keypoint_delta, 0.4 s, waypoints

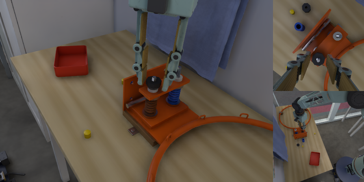R 60 302 442, 0 100 0, 94 0 -34, 47. Camera 465, 3 62 78, 100 -5 0

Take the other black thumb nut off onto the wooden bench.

R501500499526500535471500467
